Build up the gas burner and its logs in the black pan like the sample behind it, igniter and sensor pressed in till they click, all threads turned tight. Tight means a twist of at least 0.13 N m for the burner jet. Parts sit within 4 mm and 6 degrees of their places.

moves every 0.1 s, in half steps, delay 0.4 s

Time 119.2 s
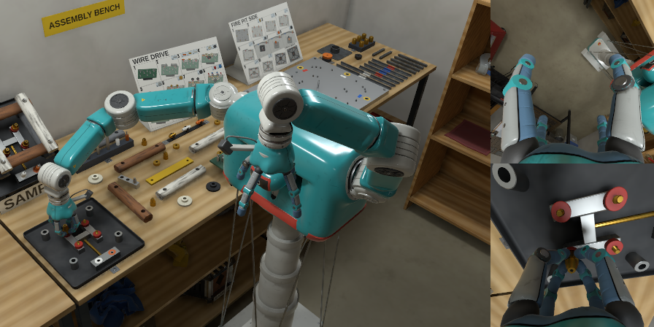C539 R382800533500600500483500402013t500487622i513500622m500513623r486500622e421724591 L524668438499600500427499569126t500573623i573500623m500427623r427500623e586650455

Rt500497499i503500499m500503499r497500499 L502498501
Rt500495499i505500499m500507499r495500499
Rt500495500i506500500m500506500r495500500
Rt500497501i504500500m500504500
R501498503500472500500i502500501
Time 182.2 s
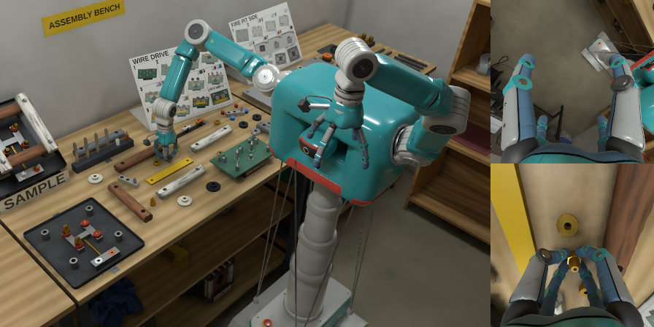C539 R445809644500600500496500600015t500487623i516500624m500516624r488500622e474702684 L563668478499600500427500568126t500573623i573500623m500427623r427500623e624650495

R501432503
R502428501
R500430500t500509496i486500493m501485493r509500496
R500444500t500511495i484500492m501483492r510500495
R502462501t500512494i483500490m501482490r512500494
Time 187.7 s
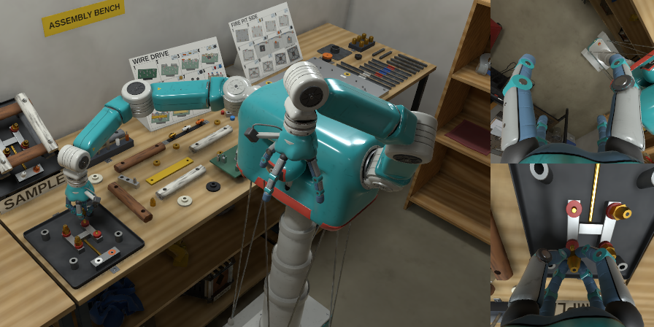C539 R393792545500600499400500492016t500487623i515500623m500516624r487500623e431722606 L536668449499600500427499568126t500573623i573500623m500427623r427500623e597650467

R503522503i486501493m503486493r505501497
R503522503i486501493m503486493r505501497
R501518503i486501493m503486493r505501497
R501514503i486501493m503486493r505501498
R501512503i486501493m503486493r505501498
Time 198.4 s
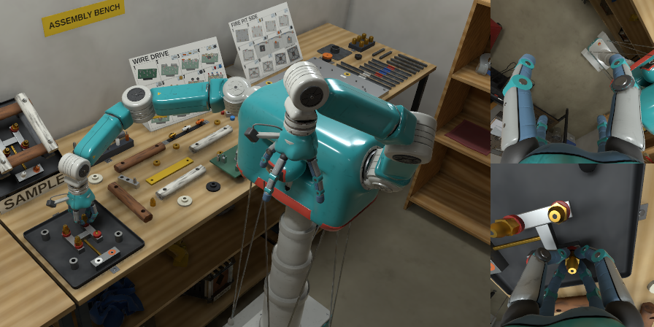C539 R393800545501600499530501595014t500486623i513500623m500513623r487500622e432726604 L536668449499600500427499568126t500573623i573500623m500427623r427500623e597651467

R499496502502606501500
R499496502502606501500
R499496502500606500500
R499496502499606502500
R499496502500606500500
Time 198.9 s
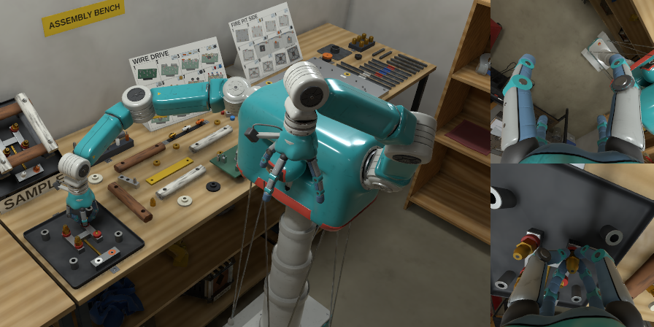C539 R393800545501600499597500525014t500486623i514500623m500514623r487500622e432726604 L536668449499600500427499568126t500573623i573500623m500427623r427500623e597651467

R499496502500606500500
R501496503500606500500
R501496503500606500500
R501496503500606500500e499492497
R501496503500600500500t500518489i472500481m501472482r525500483
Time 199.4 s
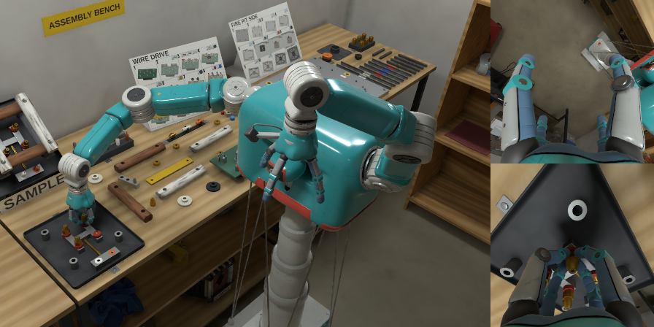C539 R393800545501600499573499432014t500486623i514500623m500513623r487500622e432726604 L536668449499600500427499568126t500573623i573500623m500427623r427500623e597651467

R501496503500562500500t500515491i476500485m501477486r521500486
R501496503500522500500t500516491i475500484m501475485r522500486
Rt500515492i476500486m501476486r521500487
Rt500516491i475500484m501475484r522500485
Rm501475484
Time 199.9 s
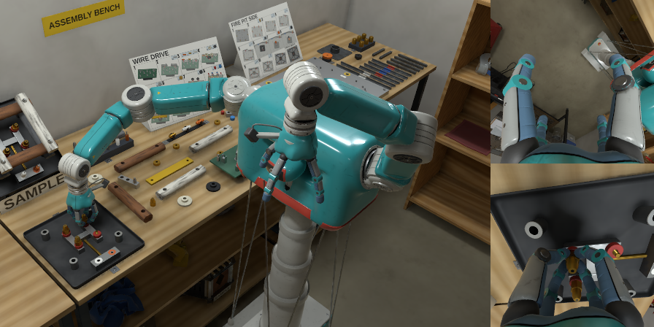C539 R393800545500600499487499401014t500486623i514500623m500513623r487500622e432725604 L536668449499600500427499568126t500573623i573500623m500427623r427500623e597650467

Ri476500485m502476486r521500487
Rt500508496i487500494m501487494r511500494
Rt500499500i499500500m500499500r501500500
Rt500498500i501500500m500501500r499500500
Rt500498500i502500500m500502500r498500500
R502498501t500497499i503500499m500503499r497500499
Rt500495500i506500499m500507499r494500500
Rt500496500r495500500
Ri503500500m500504500
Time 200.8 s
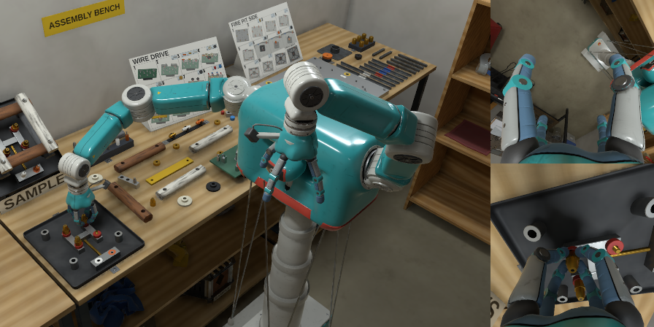C539 R393800546500600499483499401019t500484623i516500624m500516624r485500623e432725604 L536668449499600500427499568126t500573623i573500623m500427623r427500623e597650467

Rm500501500
hold
R500496500500476500500
R500496500500432500500
R502498501500404500500
R501498503499396502500
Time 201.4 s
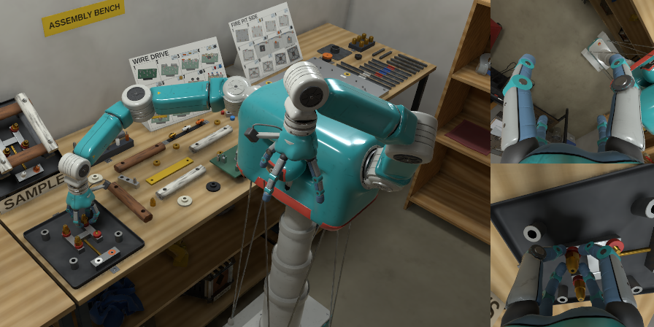C539 R393800546500600499483499401030t500479623i521500623m500522623r479500623e432725604 L536668449499600500427499568126t500573623i573500623m500427623r427500623e597650467

R501496503499396502500
R501496503500396500500
R502498501500394500500
R502498501500394500500
R502496501500394500500
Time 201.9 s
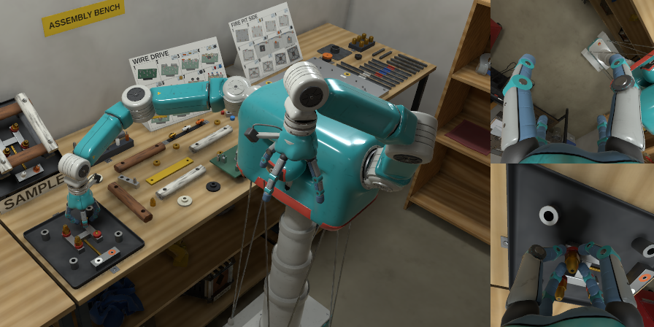C539 R393800545500600499545499411030t500479623i521500623m500522623r479500623e432726604 L536668449499600500427499568126t500573623i573500623m500427623r427500623e597650467

R502496501500394500500
R502498501500394500500
R500498500500396500500
R499496502500394500500
R501496503500396500500
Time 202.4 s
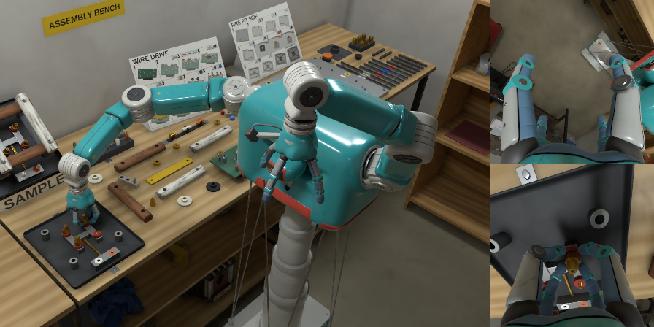C539 R393800546500600499600500490030t500479623i521500623m500522623r479500623e432726604 L536668449499600500427499568126t500573623i573500623m500427623r427500623e597650467

R501498503498394499500
R502498501498394499500
R502496501499394502500
R502496501499394502500
R501498503500396500500
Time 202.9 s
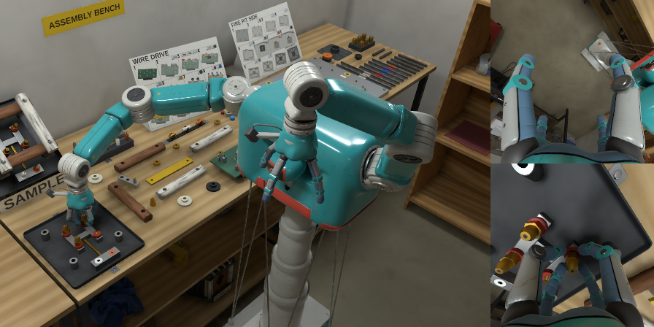C539 R393800545500600500561500579030t500479623i521500623m500522623r479500623e432726604 L536668449499600500427499568126t500573623i573500623m500427623r427500623e597650467

R501498503500394500500
R502498501500394500500
R500496500500394500500
R502496501500394500500
R502496501500396500500
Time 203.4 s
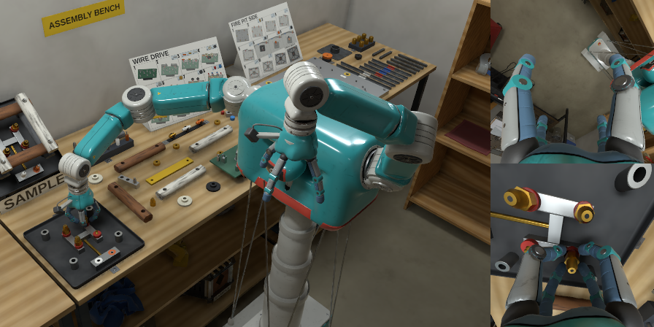C539 R393800546500600499466501594030t500479623i521500623m500522623r479500623e432727604 L536668449499600500427499568126t500573623i573500623m500427623r427500623e597650467

R501498503500394500500
R500498500500394500500
R500498500500418500500
R502496501500460500500
hold
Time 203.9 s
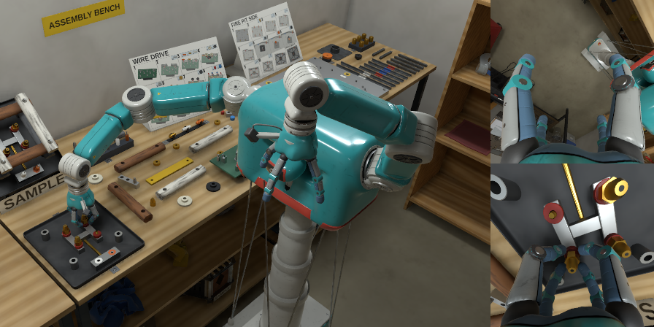C539 R393800546500600499402500522030t500479623i521500623m500522623r479500623e432727604 L536668449499600500427499568126t500573623i573500623m500427623r427500623e597650467

hold
hold
Rt500505500i494500500m500494500r504500500
hold
Rt500505500i494500500m500494500r504500500
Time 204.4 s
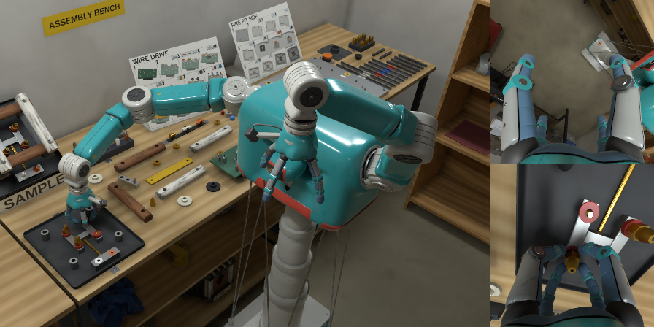C539 R393800546500600499406500465030t500479623i521500623m500522623r479500623e432727604 L536668449499600500427499568126t500573623i573500623m500427623r427500623e597650467

Rt500505500i494500499m500494499r504500500
Rt500501500i494500499m500494499r504500500
Ri499500499m500499499r504500500
Rt500502499i497500499m500498499r501500500
Rt500511495i486500493m500486493r512500494
Rt500519490i474500484m500475485r523500486
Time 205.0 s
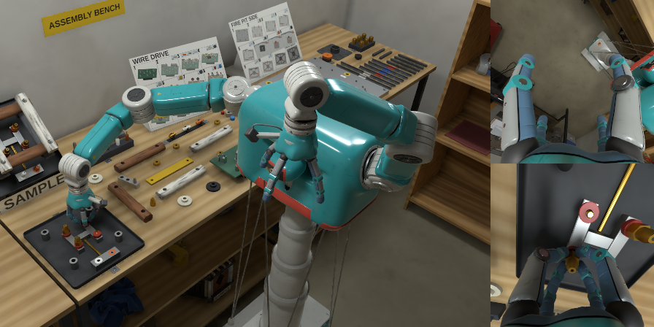C539 R393800545500600499406500465018t500484624i515500624m500516624r484500623e432727604 L536668449499600500427499568126t500573623i573500623m500427623r427500623e597650467

Rt500523486i468500477m500469478r529500479
R499496502500524500500t500520488i472500481m500473482r525500483
R499496502500566500500t500516491i477500486m500478487r520500488
R499496502500596500500t500517490i476500484m500477485r521500486
R501496503500604500500t500519489i473500482m500474483r524500484
R502496501499606502500t500521487i470500479m500472480r527500481
R500496500499606502500t500519488i472500481m500473482r525500483
R499496502500606500500t500515491i477500486m500478487r520500488
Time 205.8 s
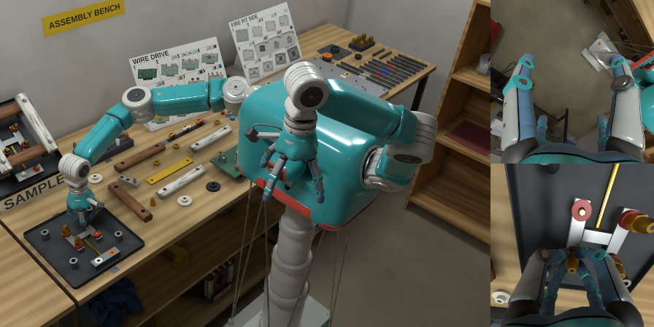C539 R393800545500600500401500488014t500486623i514500623m500514623r486500622e432727604 L536668449499600500427499568126t500573623i573500623m500427623r427500623e597650467

R500496500500606500500
R500496500500606500500t500518489i474500483m500475484r523500485e499492497
R502496501500606500500t500520488i472500480m500473481r526500482
R500496500500604500500t500521486i470500477m500470478r528500479
R500496500500606500500t500519488i472500481m500473482r525500483
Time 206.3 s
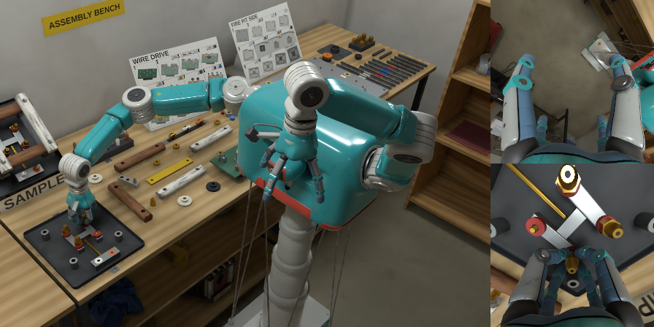C539 R393800546500600499436501577014t500486623i514500623m500514623r486500622e432727604 L536668449499600500427499568126t500573623i573500623m500427623r427500623e597650467

R500496500500606500500t500516491i476500485m500477485r522500486
R500496500500604500500t500518489i474500482m500474482r524500483
R500496500500606500500t500520487i471500479m500471480r527500481
R499496502500606500500t500521487i470500478m500470479r528500480
R499496502500606500500
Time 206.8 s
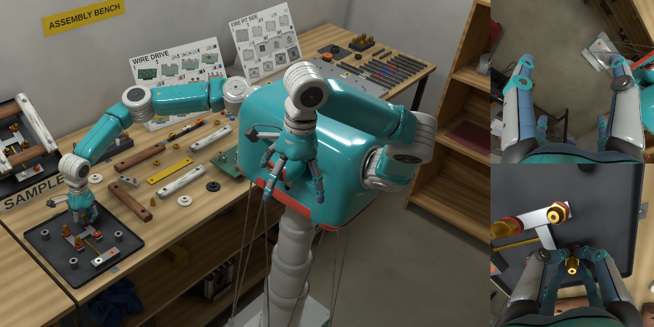C539 R393800545500600499531501595014t500486623i513500623m500514623r486500622e432726604 L536668449499600500427499568126t500573623i573500623m500427623r427500623e597650467

R500496500502606501500m501470478
R499496502502604501500
R499496502499606502500
R499496502499606502500
R499496502500606500500
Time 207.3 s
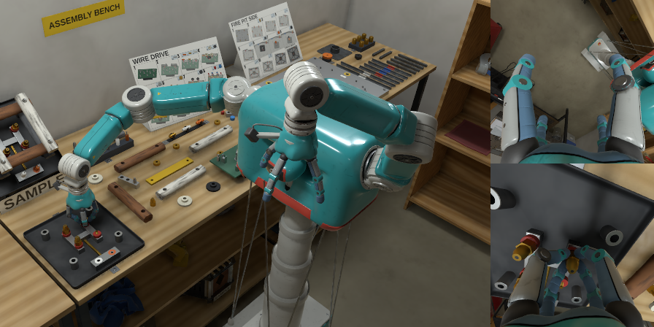C539 R393800545501600499597500524014t500486623i513500623m500514623r487500622e432726604 L536668449499600500427499568126t500573623i573500623m500427623r427500623e597650467

R499496502500606500500
R499496502500606500500
R499496502500606500500
R499496502500604500500
R499496502500582500500
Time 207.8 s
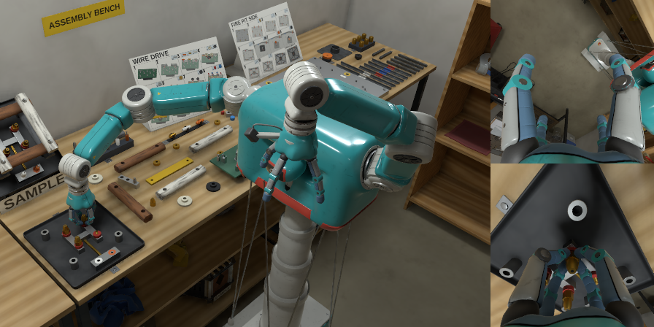C539 R393800545500600499573499431014t500486623i513500623m500514623r487500622e432726604 L536668449499600500427499568126t500573623i573500623m500427623r427500623e597650467

R499496502500540500500
hold
hold
hold
Rt500512494i481500490m501482490r517500491
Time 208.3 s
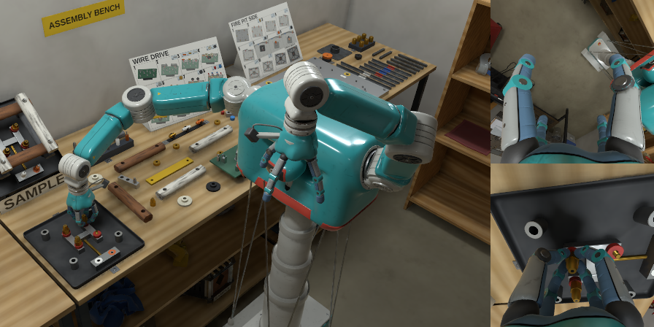C539 R393800545500600499488499401014t500486623i513500623m500514623r487500622e432726604 L536668449499600500427499568126t500573623i573500623m500427623r427500623e597650467

Rt500501499i498500499m500498499r502500499
Rt500499500i501500500m500501500r499500500
Rt500498500i502500500m500502500r498500500
Rt500497499i503500499m500503499r497500499
R502498501t500495500i505500499m500505500r495500500
R502498501i505500499m500505500
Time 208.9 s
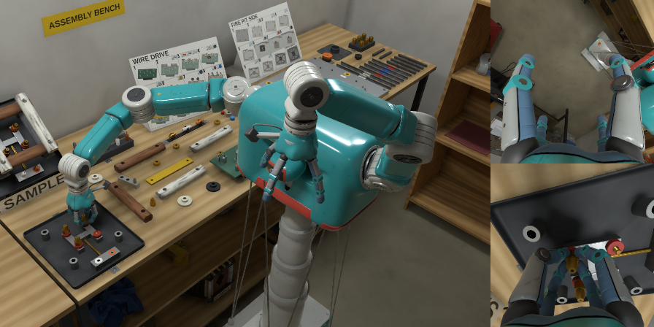C539 R393800545500600499484499401015t500485623i514500624m500514623r486500623e432726604 L536668449499600500427499568126t500573623i573500623m500427623r427500623e597650467

Rr496500501
Ri502500500
hold
R502498501500480500500
R503498499500438500500
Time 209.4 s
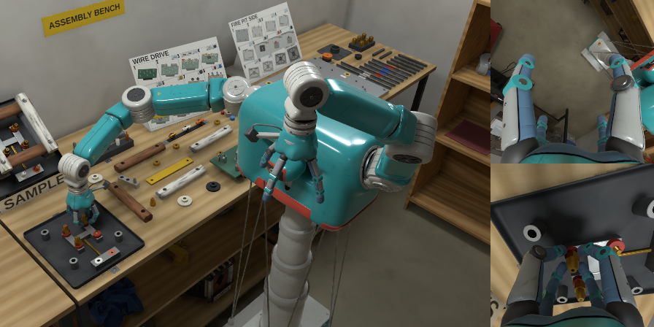C539 R393800545500600499484499401027t500479623i520500623m500520623r481500623e432726604 L536668449499600500427499568126t500573623i573500623m500427623r427500623e597650467

R503496499500406500500
R502496501500396500500
R502498501500394500500
R502498501500396500500
R501496503499394502500
R501496503499394502500
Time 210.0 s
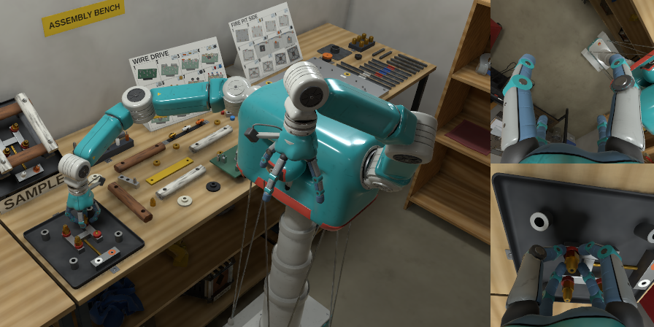C539 R393800545500600499525499403029t500479623i522500623m500521623r479500623e432727604 L536668449499600500427499568126t500573623i573500623m500427623r427500623e597650467

R501498503500394500500
R502498501500394500500
R500498500500394500500
R500496500500394500500
R502496501500396500500
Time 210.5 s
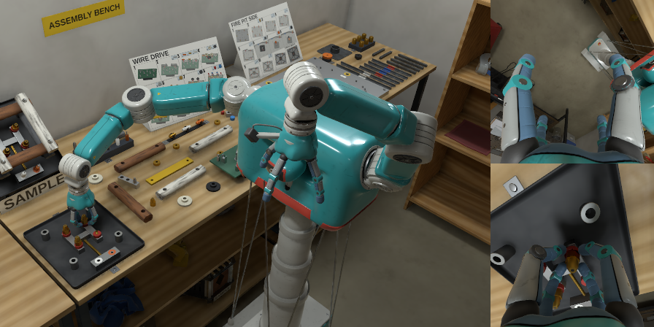C539 R393800545500600499595500469029t500479623i522500623m500521623r479500623e432727604 L536668449499600500427499568126t500573623i573500623m500427623r427500623e597650467

R502496501500394500500
R501498503500394500500
R502498501500396500500
R502496501500394500500
R502496501498394499500
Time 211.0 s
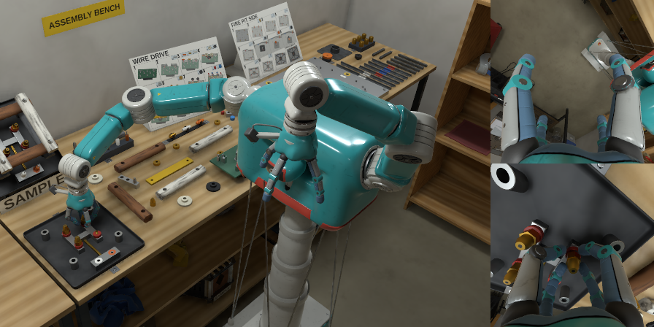C539 R393800545500600499577500564029t500479623i522500623m500521623r479500623e432727604 L536668449499600500427499568126t500573623i573500623m500427623r427500623e597650467

R502496501498394499500
R501498503500394500500
R499498502500396500500
R500498500500396500500
R502496501500396500500
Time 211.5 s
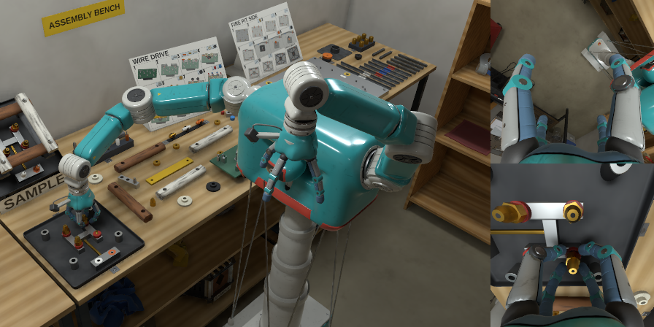C539 R393800545500600499487501599029t500479623i522500623m500521623r479500623e432727604 L536668449499600500427499568126t500573623i573500623m500427623r427500623e597650467

R502496501500394500500
R502496501500394500500
R502498501500394500500
R502498501500414500500
R501498503500456500500
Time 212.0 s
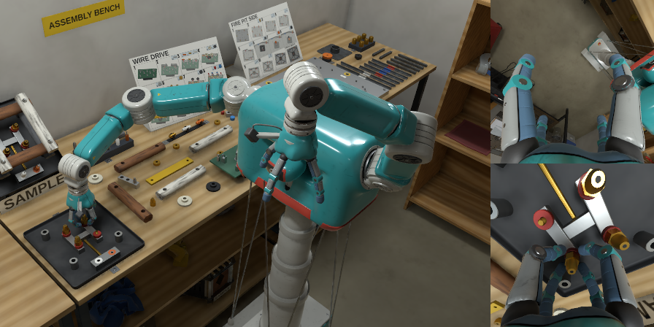C539 R393800545500600499409501542029t500479623i522500623m500521623r479500623e432727604 L536668449499600500427499568126t500573623i573500623m500427623r427500623e597650467

hold
hold
R500496500
hold
hold
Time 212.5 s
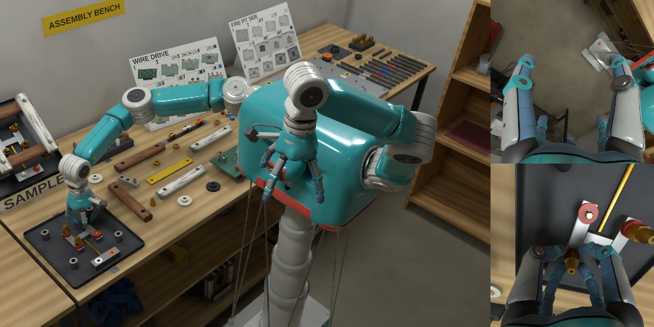C539 R393800545500600500406500465029t500479623i522500623m500521623r479500623e432727604 L536668449499600500427499568126t500573623i573500623m500427623r427500623e597650467

Rt500506500i496500500m500495500r505500500
hold
Rt500506500i496500500m500495500r505500500
Rt500506500i496500500m500495500r505500500
Rt500500499i496500500m500495500r505500500
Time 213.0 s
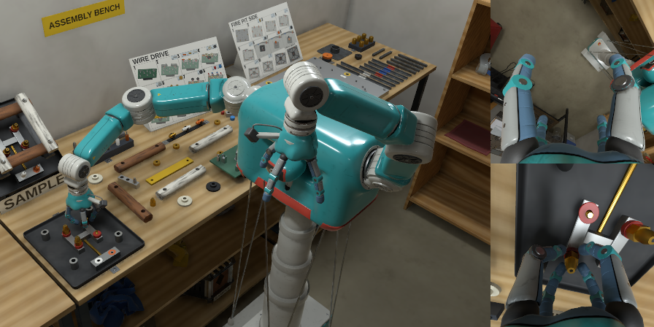C539 R393800545500600500407500464029t500479623i521500623m500521623r479500623e432727604 L536668449499600500427499568126t500573623i573500623m500427623r427500623e597650467

Ri496500500m500497500r500500499
Ri495500500m500500499r500500499
Rt500504498i497500498m500494497r506500497
Rt500513494i486500492m500483491r519500491
Rt500518491i479500486m500475485r526500485
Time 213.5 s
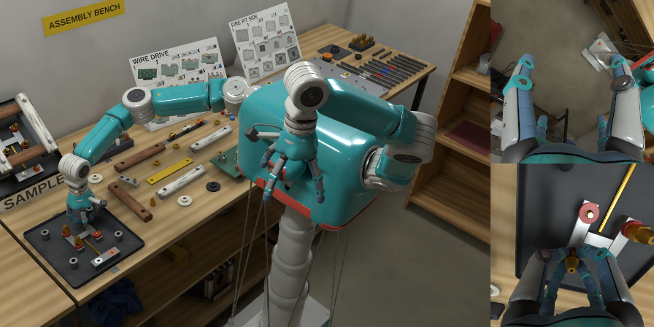C539 R393800545500600500407500464018t500484624i516500623m500515624r484500624e432727604 L536668449499600500427499568126t500573623i573500623m500427623r427500623e597650467

R502498501500520500500t500516492m500477486r524500486
R502496501500560500500
R502496501500588500500i480500488e500494500
R502496501499596502500
R502496501499600502500
R502498501500602500500t500516491i478500487m500476485r525500485
R503498499498600499500t500518489i476500484m500473482r527500482
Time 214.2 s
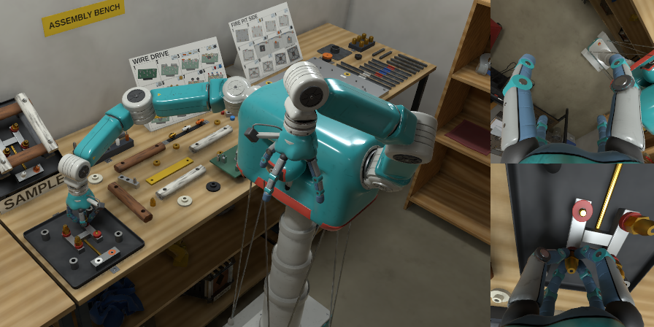C539 R393800545500600500401500485014t500486623i513500622m500513623r486500623e432727604 L536668449499600500427499568126t500573623i573500623m500427623r427500623e597650467

R503496499500600500500t500516491i479500487m500476485r525500485
R503496499500598500500t500518489i476500484m500473482r527500482
R503498499500600500500t500520488i473500482m500471480r530500480
R503496499499602502500t500521487i472500480m500470478r531500478
R503496499499600502500
